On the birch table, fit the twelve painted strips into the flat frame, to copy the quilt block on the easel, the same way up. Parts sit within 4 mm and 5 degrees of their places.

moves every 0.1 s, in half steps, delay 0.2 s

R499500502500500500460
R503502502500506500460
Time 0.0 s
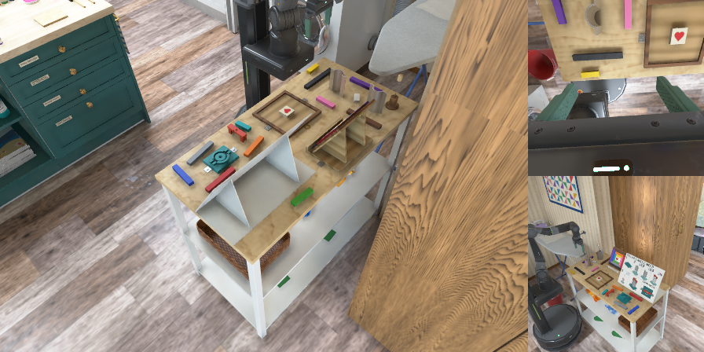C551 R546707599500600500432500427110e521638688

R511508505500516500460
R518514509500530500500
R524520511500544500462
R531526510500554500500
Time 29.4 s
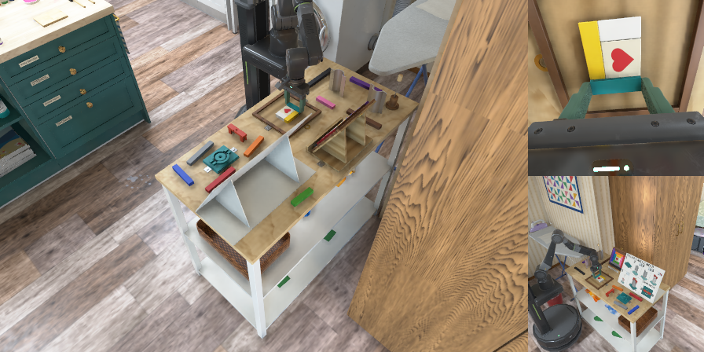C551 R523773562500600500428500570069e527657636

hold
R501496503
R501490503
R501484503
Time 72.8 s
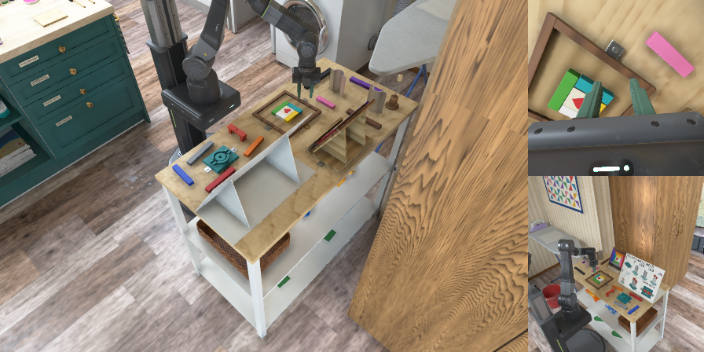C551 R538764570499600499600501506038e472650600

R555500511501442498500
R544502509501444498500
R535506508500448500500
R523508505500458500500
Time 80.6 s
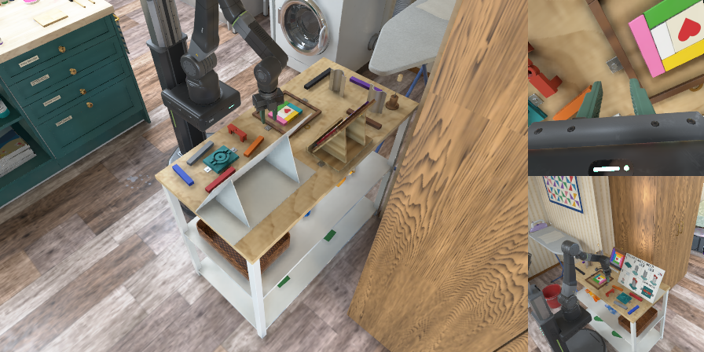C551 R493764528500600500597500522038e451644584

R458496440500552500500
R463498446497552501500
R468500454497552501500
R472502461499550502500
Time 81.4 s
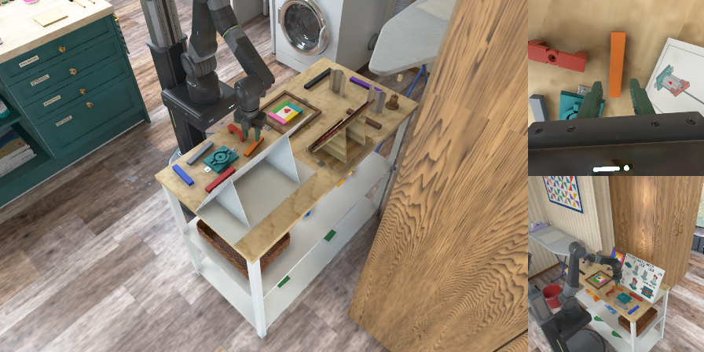C551 R479765508500600500588500452038e449647572

hold
R499498502
hold
R499500502
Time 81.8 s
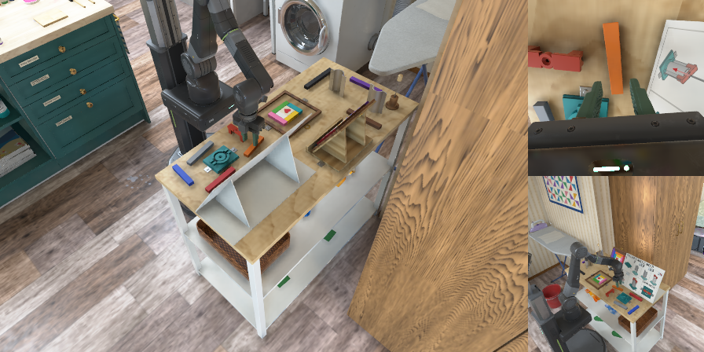C551 R478766506499600500584500446038e450648572

R498512503
R498524503
R501532503
R501532503
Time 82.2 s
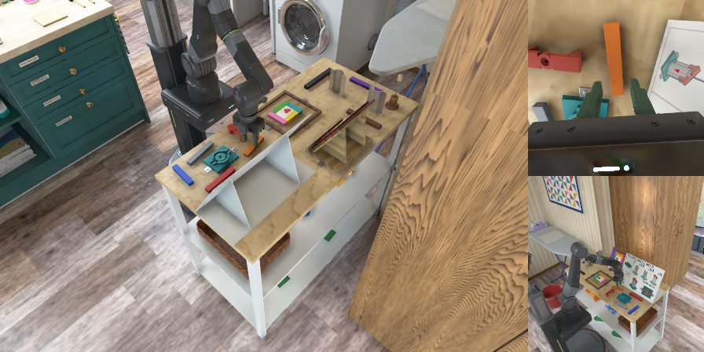C551 R478769507499600500584501446038e451649570

R499526502
R499518502
R499508502
hold
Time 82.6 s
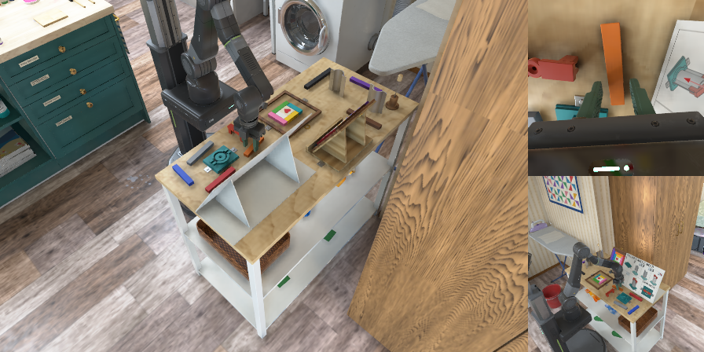C551 R478775507499600500584501446038e453651567

R499498502
hold
R499498502501500498478
hold
hold
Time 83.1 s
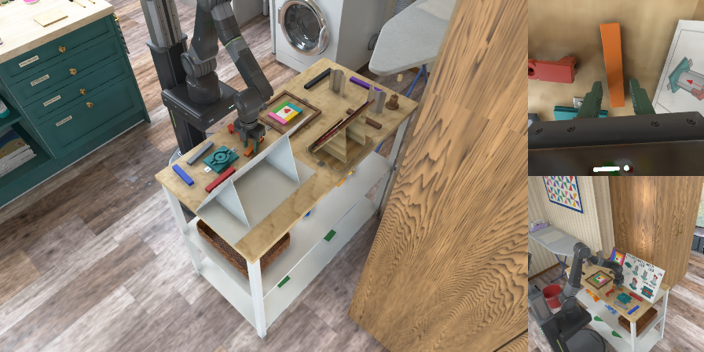C551 R478775507500600500584500446038e453651567

hold
R499498502
R499486502
R501472503498500499494
R508456510
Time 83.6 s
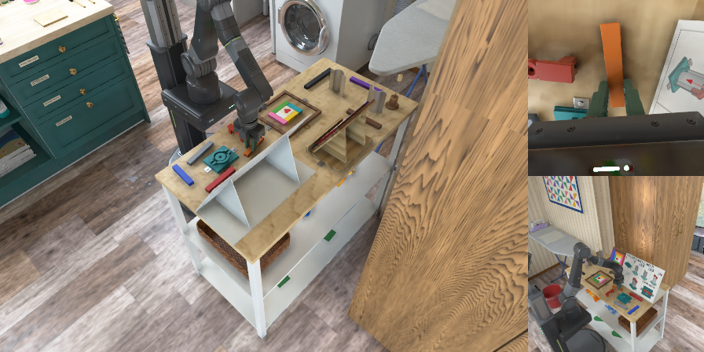C551 R478775507500600500584500446021e453650567

R520448520499502502500
R543456537502504501500
R565470555500508500500
R577484565500508500500
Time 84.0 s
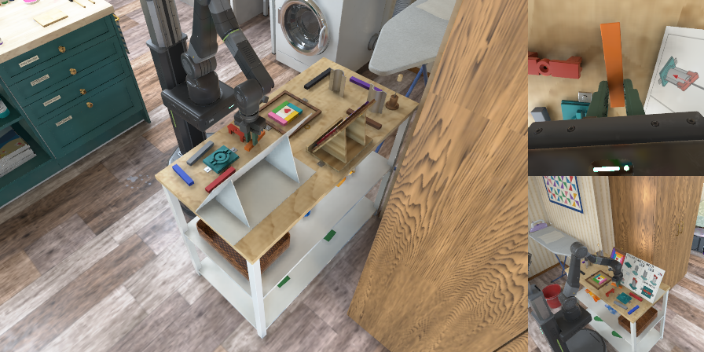C551 R482765510500600499583500445021e451647575

R581494570500508500500
R581500570501510498500
R581500570501510498500
R575500564501510498500
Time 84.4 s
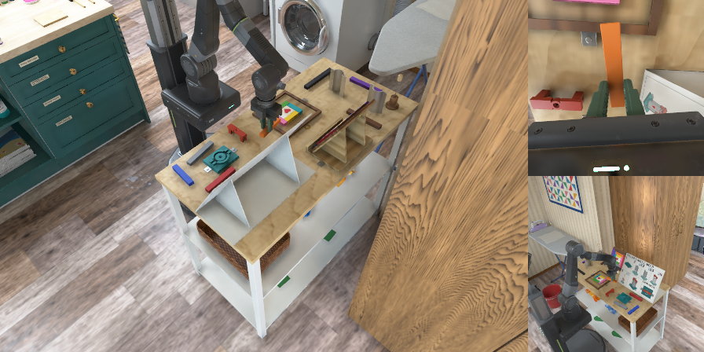C551 R499763524499600499580500440021e456646582

R568504557501510498500
R554512549501508498500
R544518540500508500500
R527520524500506500500
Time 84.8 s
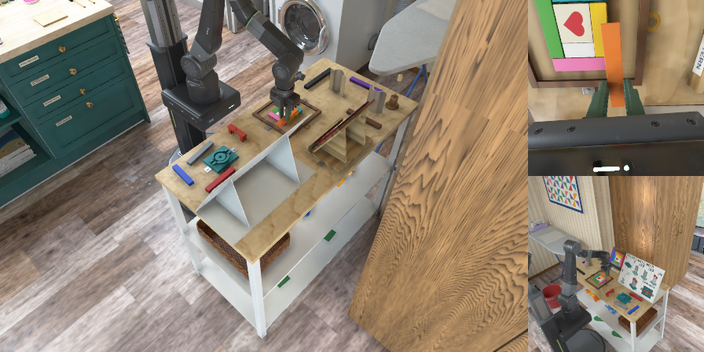C551 R516764538500600500574500433021e462648587

R514520511501504498500
R502512504
hold
R497498501
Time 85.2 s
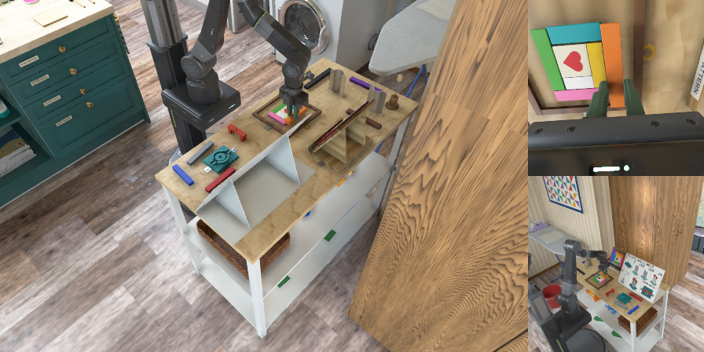C551 R520768542500600500572500431021e466649587

hold
hold
R498502499
R498508499500502500500
R497512501
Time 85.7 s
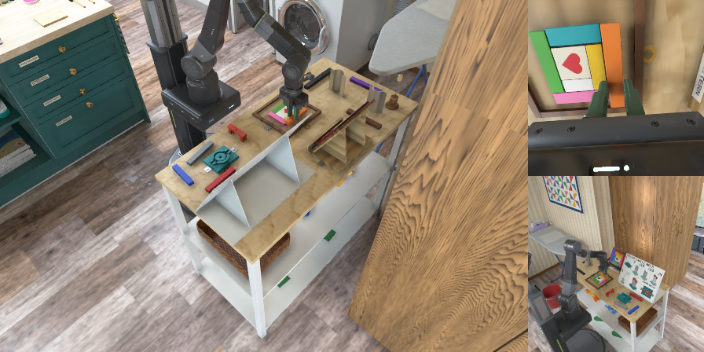C551 R520769542500600500572500431021e466650587

R496512502
R495512504
R495512504
R495508504
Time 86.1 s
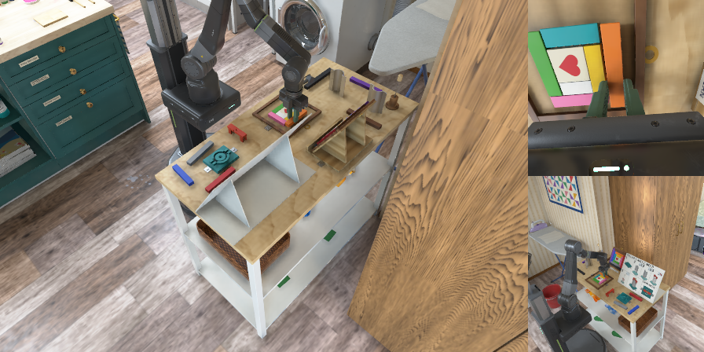C551 R520772542500600500572500430021e468650586

hold
R496500502
hold
hold
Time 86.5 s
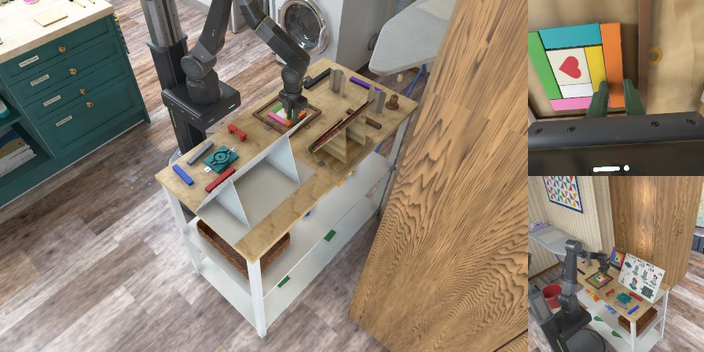C551 R519773542500600500572500430021e468651586

hold
R499498502500500500517
hold
hold
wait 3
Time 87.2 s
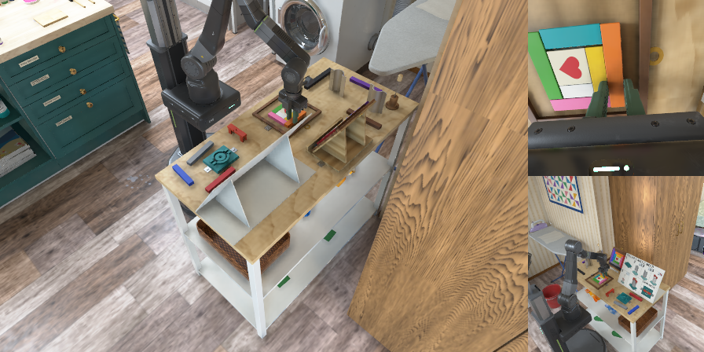C551 R519773543500600500572500430038e468651586

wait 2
R497486498
R493474496
R481468485498508499500
R466470471498516499500
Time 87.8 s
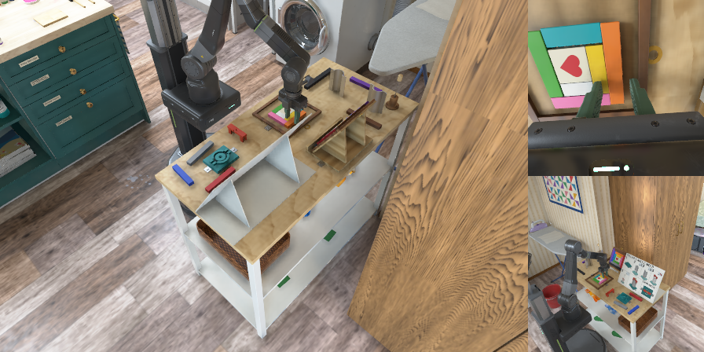C551 R519770542500600500572500430038e466650586

R451476455500524500500
R439486443500532500500
R429492436500536500500
R424494433500536500500
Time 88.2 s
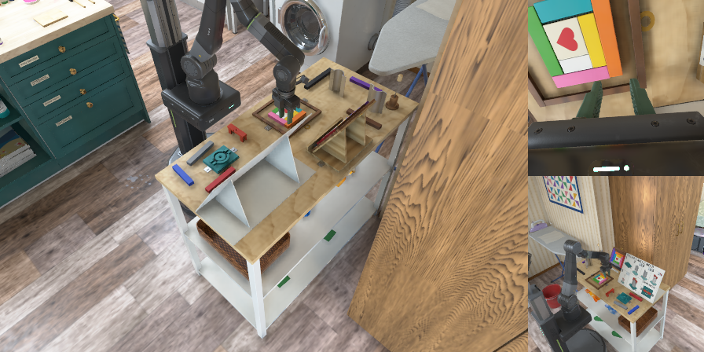C551 R507765531500600500555500417038e460647584

R420496432500536500500
R419498434499536502500
R418498439499536502500
R417496440499536502500
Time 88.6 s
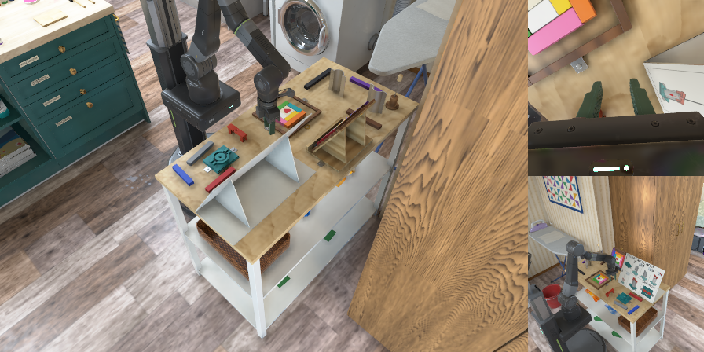C551 R490765516500600500530500405038e453647578

R414496441500536500500
R413496443500536500500
R414498445499536502500
R412498449499536502500
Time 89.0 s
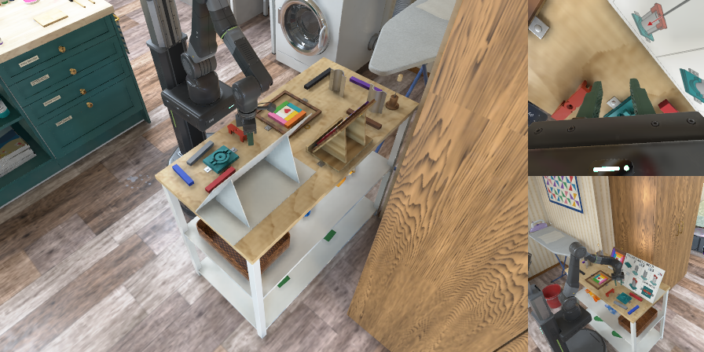C551 R471764503500600500502500400038e447647571

R411496450499536502500
R410496452497536501500
R407496456499536502500
R406496457500536500500
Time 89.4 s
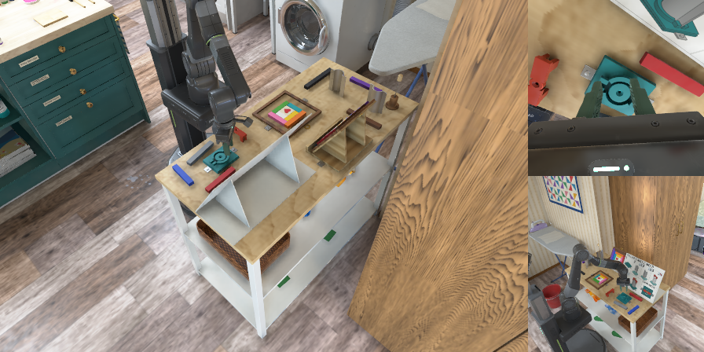C551 R451764491500600500475500403038e440648565

R407498460500536500500
R408496463499536502500
R413496469499536502500
R423500472499536502500
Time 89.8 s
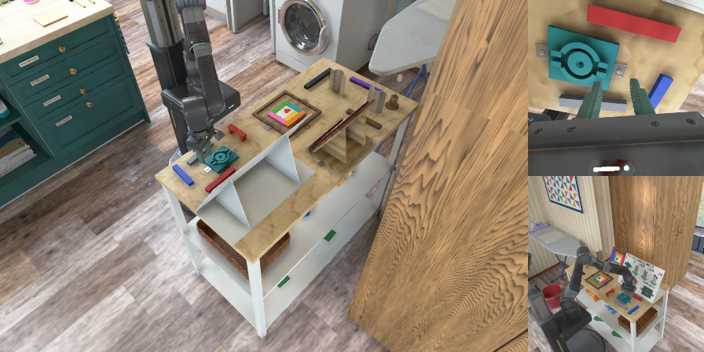C551 R430763482500600500449500414038e433650558

R437502476499536502500
R448504481499534502500
R464510489500526500500
R477512495500516500500
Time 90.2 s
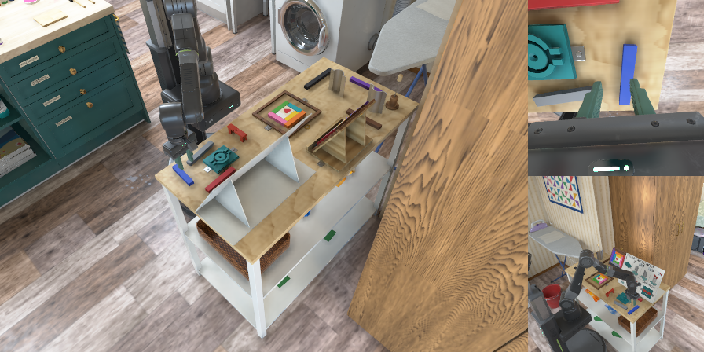C551 R418764477500600500430500429038e427653553

R491508499
hold
hold
hold
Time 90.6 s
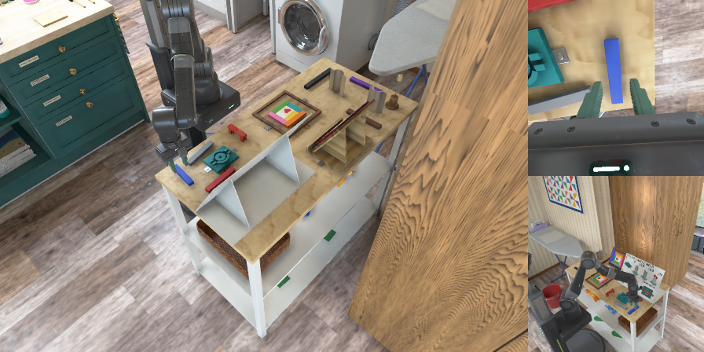C551 R415766476500600500425500434038e426654551

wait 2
R501498503
R502498504
hold
R501498503
hold
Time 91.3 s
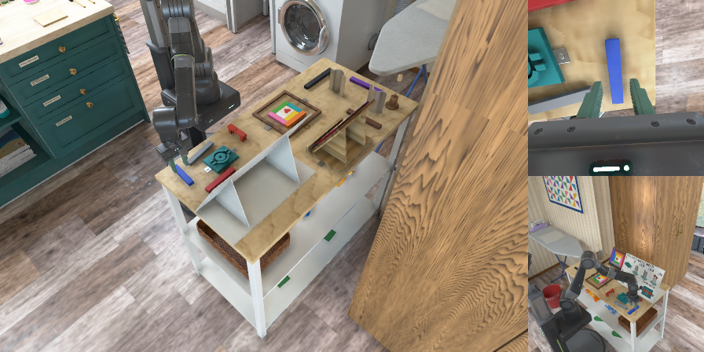C551 R416766477500600500425500434038e426654552

R499500502
R501512503
R501524503
R501532503
R501532503
R501526503
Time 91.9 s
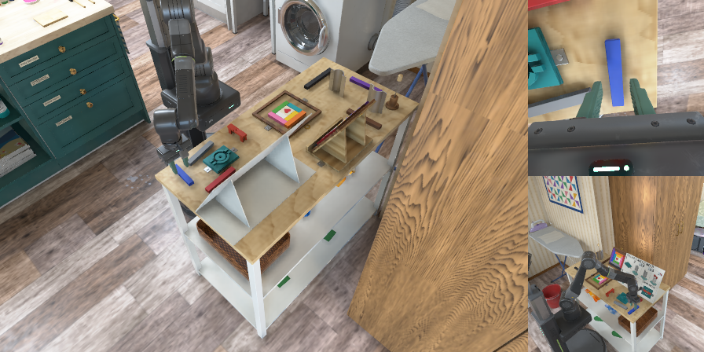C551 R416770477500600500425500434038e426655549

R501518503
R499508502
hold
hold
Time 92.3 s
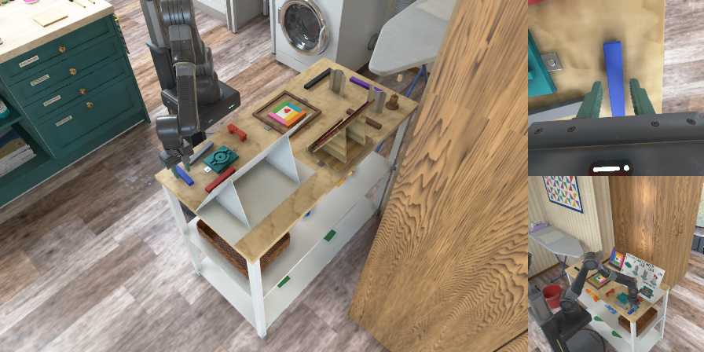C551 R416775477500600500425500434038e426657547

R501498503
R501498503500502500478
hold
hold
hold
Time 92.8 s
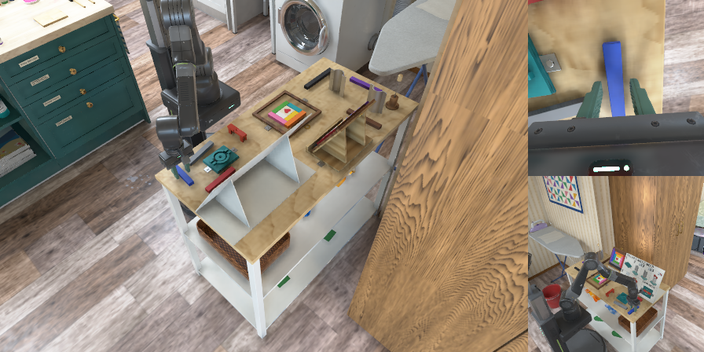C551 R415775477500600500425500434038e426657547

hold
hold
R501496503498500499494
R501486503
R501470503
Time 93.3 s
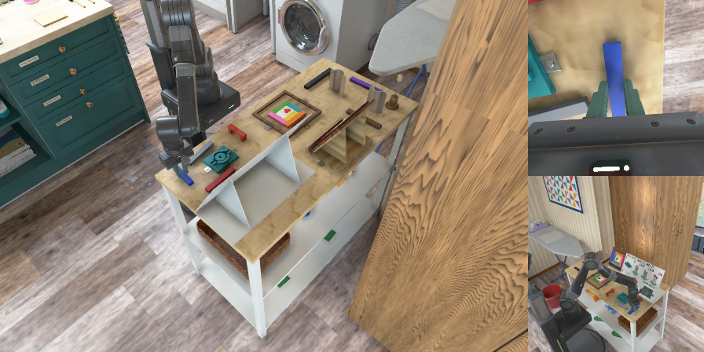C551 R416775477500600500425500434021e426657547

R502452504
R509440508
R524428522502498501500
R541426536
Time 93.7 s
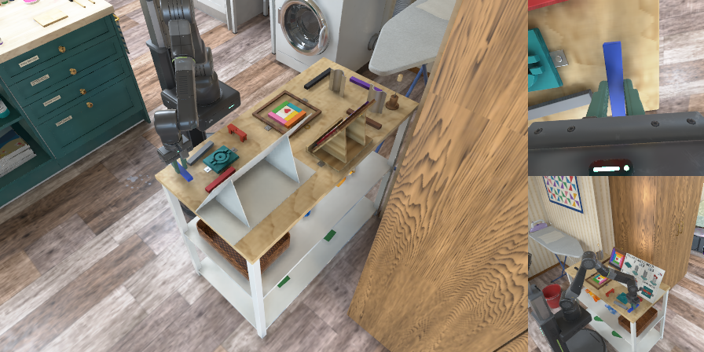C551 R416766477500600499425500434021e426653553

R561442550500498500500
R575464562
R582484569500498500500
R584496570
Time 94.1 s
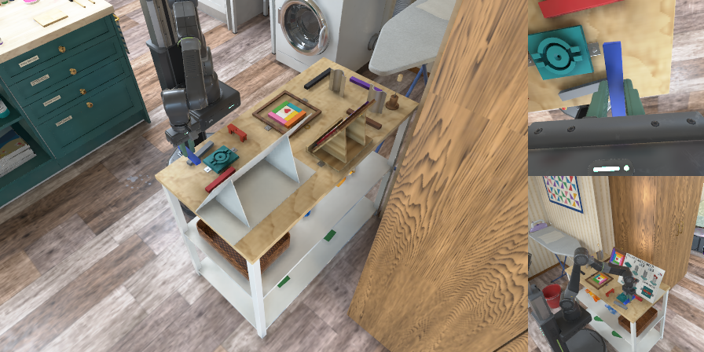C551 R429754487500600500426499433021e430646567

R584504570
R585508571501498498500
R585508571
R584508570
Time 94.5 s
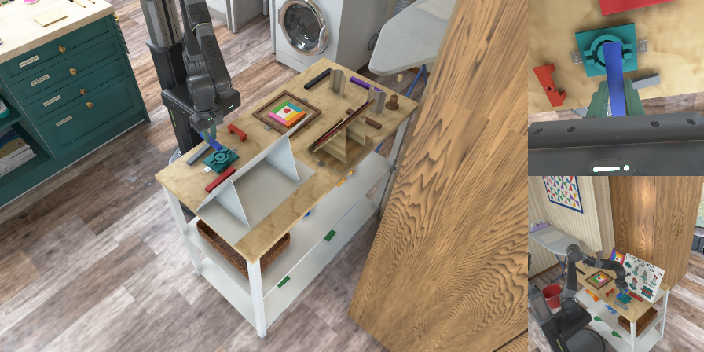C551 R450754505499600500427499432021e434643578

R584508570501498498500
R584508570
R585508568
R585510568500498500500
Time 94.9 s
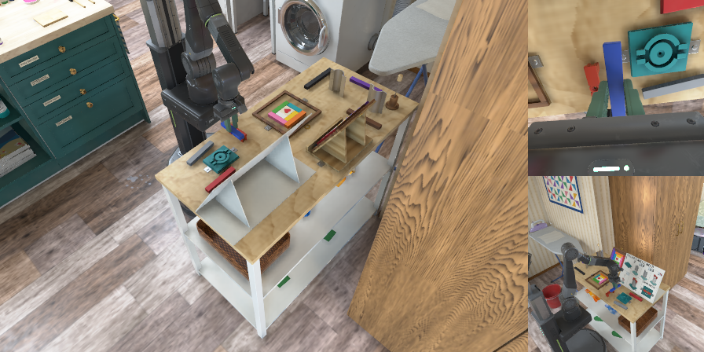C551 R466756518499600500427499431021e438641586

R584510570
R585508568501498498500
R585508568
R585508568501498498500
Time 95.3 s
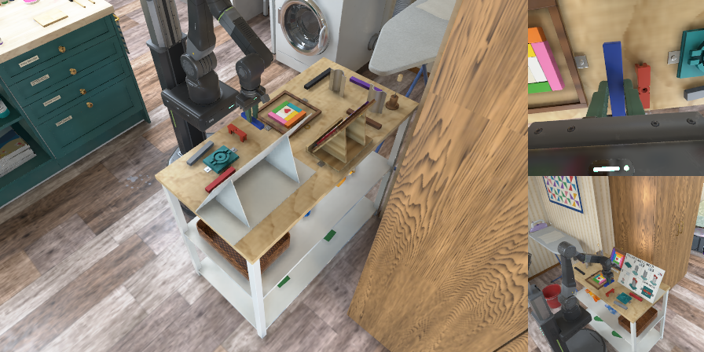C551 R485758533499600499428499431021e443641591

R585508568
R585508568501498498500
R585510568
R583510567
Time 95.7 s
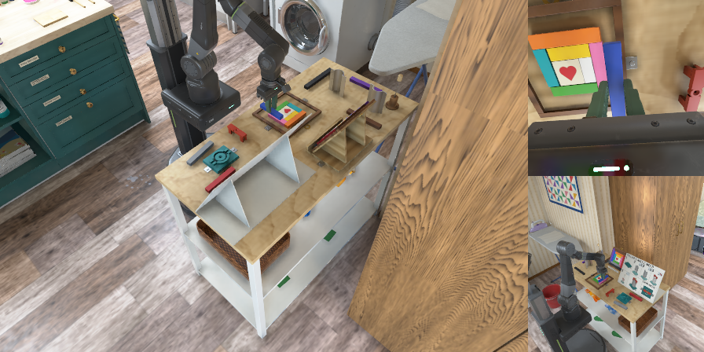C551 R503760548499600499429499430021e450642594

R579510562501498498500
R571512557
R558516546
R544522535501498498500
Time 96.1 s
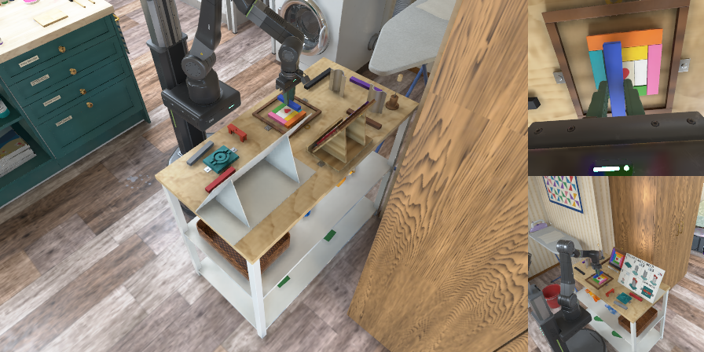C551 R521763562499600500430499429021e459645598

R527524522
R512522510
R505512503
hold
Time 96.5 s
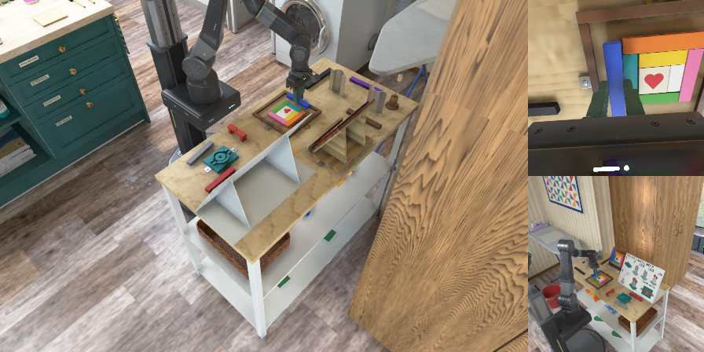C551 R528768567500600500430500428021e466647598

hold
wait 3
R497498498
hold
hold
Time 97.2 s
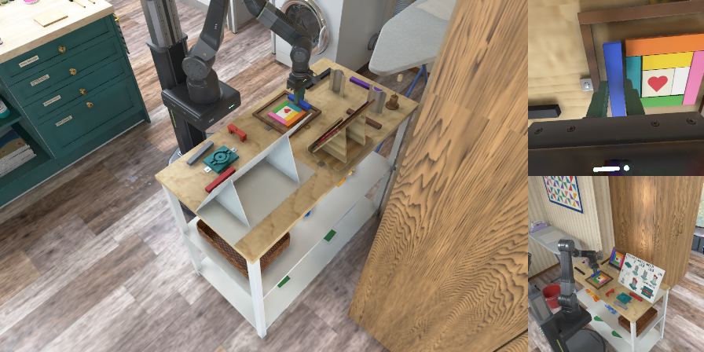C551 R528768567500600500430500428021e466648598

hold
R496504500
R493510500
R496512500
R496514500
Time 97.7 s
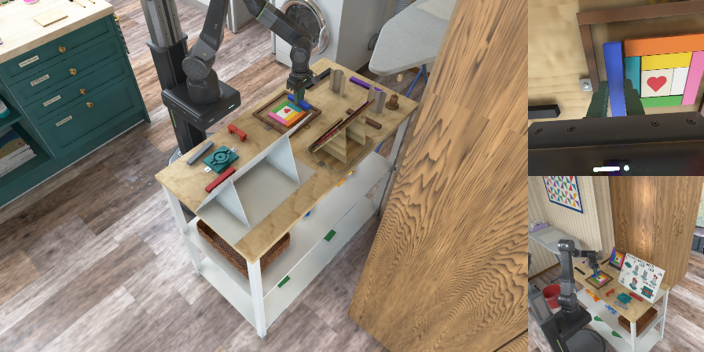C551 R527769567500600500430500428021e467648598

R495512497
R495510497
R495506497
R497504498
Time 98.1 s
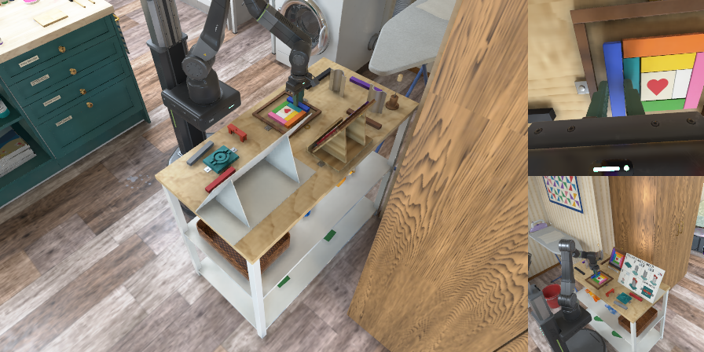C551 R527772567500600500430500428021e468649597

hold
hold
R497498501500500500510
hold
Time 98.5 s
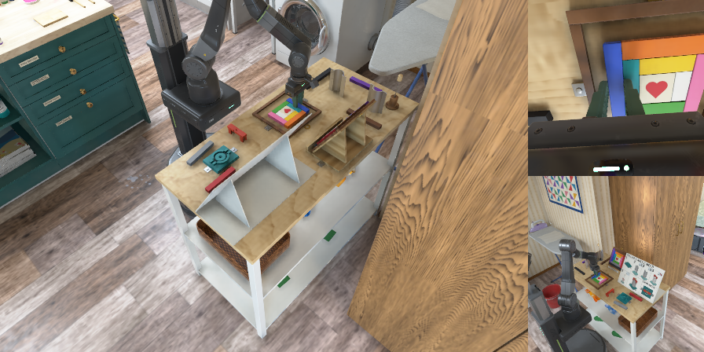C551 R526773566500600500430500428021e469649597

hold
hold
hold
hold
R497486498
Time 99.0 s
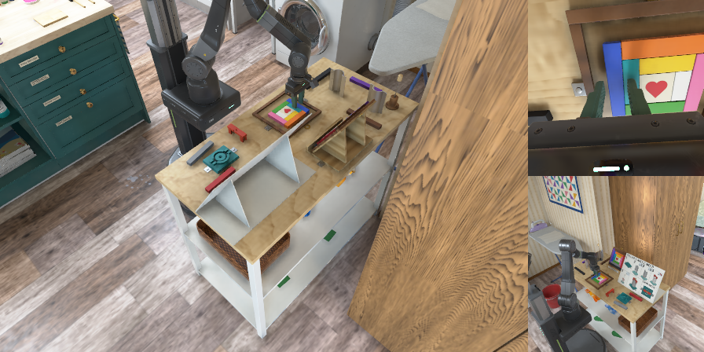C551 R526773566500600500430500428031e469649597

R492474495500496500500
R477468488500490500500
R460466477500480500500
R438474463500470500500
R424482452500464500500
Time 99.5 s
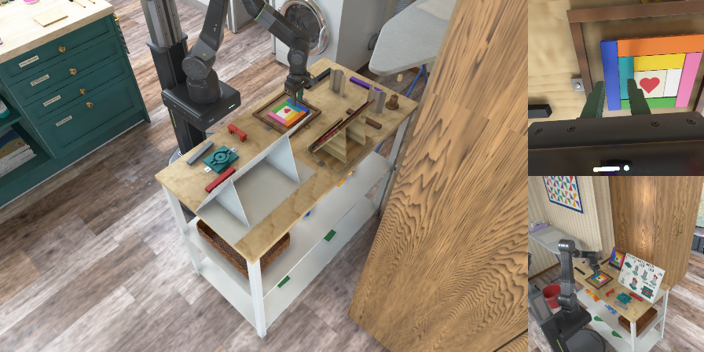C551 R522767563500600500437500423031e462646597

R416488446500460500500
R409492445499458502500
R408494444499460502500
R409494442500460500500
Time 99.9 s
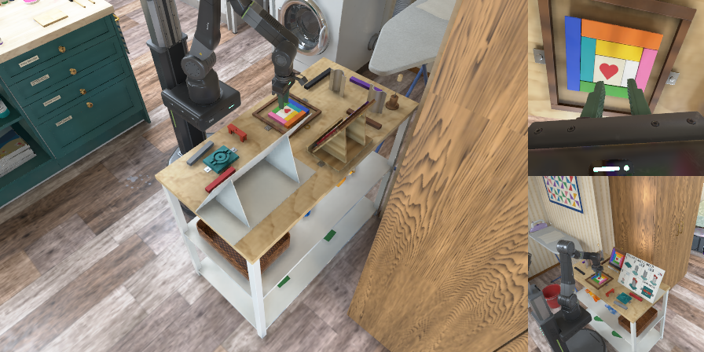C551 R506764553500600500458500409031e451642595

R409494442498458499500
R409494442497458501500
R409494442499460502500
R409494442499460502500
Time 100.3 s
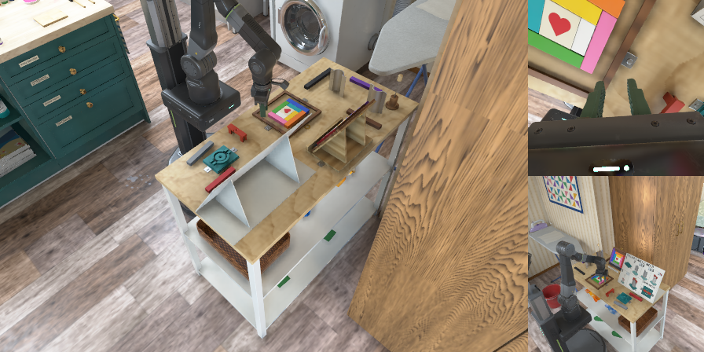C551 R484763539501600500493500400031e442641592

R409494442499460502500
R409494442499460502500
R409494442499458502500
R409494442499458502500
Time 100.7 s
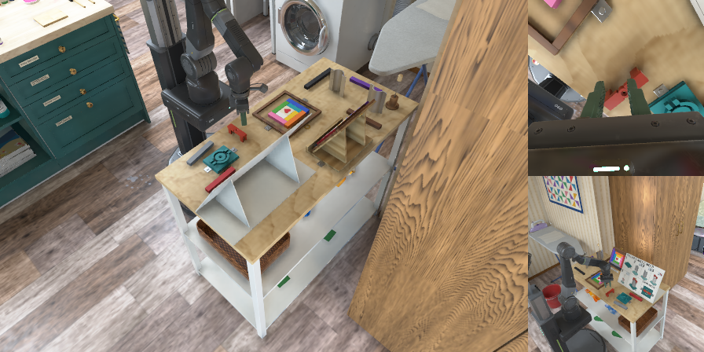C551 R464762526501600501523500403031e437640589

R409494442499460502500
R410496443499460502500
R417498448499458502500
R427502451497458501500
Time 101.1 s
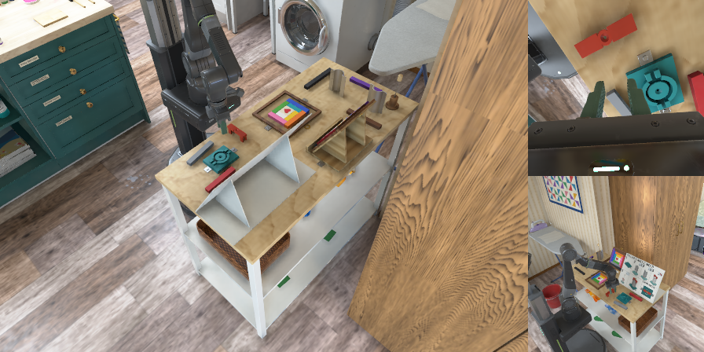C551 R447760515501600501549500413031e432641583

R440510460499460502500
R453518470498462503500
R471524482499472502500
R488522493499482502500
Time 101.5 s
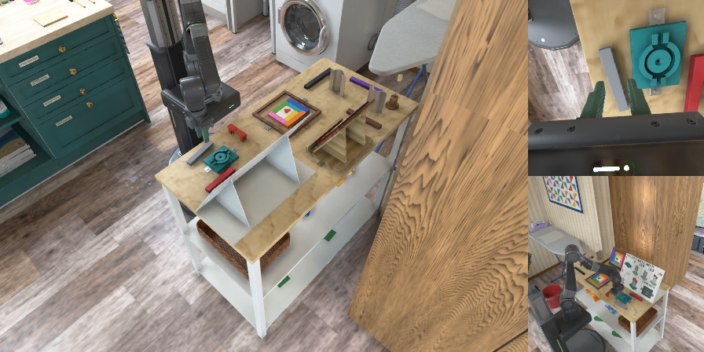C551 R432762506500600501573500432031e430643575

R497514498
hold
R501498503498500499500
R501498503
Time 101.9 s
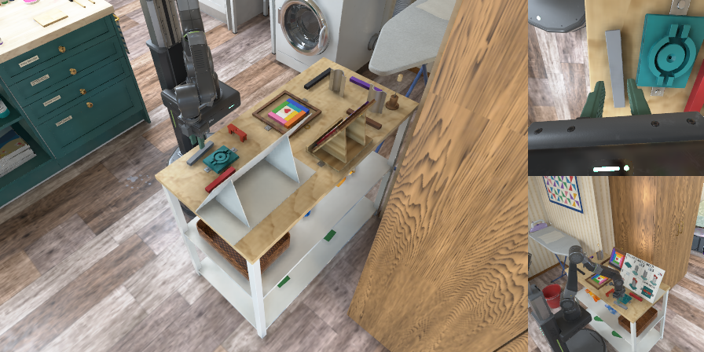C551 R429766504500600500581500441031e430644571

R499498502500500500500
hold
R501502503
R502512501
